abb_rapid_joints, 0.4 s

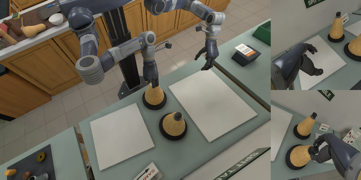R joints 6 96 -96 107 63 -102 122, 416 -1 242, 0 0 -100, 92 -39 0, 33, tips 16 23 125, 24 71 125, 6 71 125, -10 42 56, -22 42 51. L joints 91 70 -85 105 90 -61 5, 440 308 217, -7 -35 -93, -98 18 0, 70, tips 15 -5 124, 24 -89 125, 6 -89 125, -10 -40 66, -21 -39 60. Torso joints 636. Base. Camera 757 -198 866, -48 11 -87, 45 88 -14
T_ROB_R: MoveAbsJ [6.2,96.5,-96.3,106.8,63.0,-102.1,121.6], vmax, fine, tool0;
T_ROB_R: g_MoveTo 32.7;
T_ROB_R: Set_thumb [15.9,23.2,124.6];
T_ROB_R: Set_index [24.0,71.1,124.9];
T_ROB_R: Set_middle [6.0,70.8,125.5];
T_ROB_R: Set_ring [-10.3,42.2,56.0];
T_ROB_R: Set_little [-21.9,41.6,50.7];
T_ROB_L: MoveAbsJ [90.8,70.0,-85.3,104.5,89.9,-61.2,4.7], vmax, fine, tool0;
T_ROB_L: g_MoveTo 69.7;
T_ROB_L: Set_thumb [14.9,-4.5,124.5];
T_ROB_L: Set_index [24.2,-89.2,125.4];
T_ROB_L: Set_middle [6.4,-89.2,125.0];
T_ROB_L: Set_ring [-9.6,-39.9,65.6];
T_ROB_L: Set_little [-21.4,-38.7,59.6];
Set_torso [635.9];
Set_base [0.0,0.0,0.0];

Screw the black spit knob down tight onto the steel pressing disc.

T_ROB_R: MoveAbsJ [7.2,96.5,-96.4,107.9,62.2,-100.7,119.5], vmax, fine, tool0;
T_ROB_R: g_MoveTo 34.0;
T_ROB_R: Set_thumb [16.0,22.4,124.6];
T_ROB_R: Set_index [24.0,71.6,124.9];
T_ROB_R: Set_middle [5.9,71.5,125.5];
T_ROB_R: Set_ring [-10.3,40.2,62.0];
T_ROB_R: Set_little [-22.0,40.3,55.0];
T_ROB_L: MoveAbsJ [90.8,70.1,-85.3,104.5,89.9,-61.2,4.7], vmax, fine, tool0;
T_ROB_L: g_MoveTo 69.6;
T_ROB_L: Set_thumb [15.0,-4.1,124.5];
T_ROB_L: Set_index [24.2,-88.6,125.4];
T_ROB_L: Set_ring [-9.6,-39.9,65.8];
T_ROB_L: Set_little [-21.3,-39.3,59.3];
Set_base [-0.1,0.1,0.0];
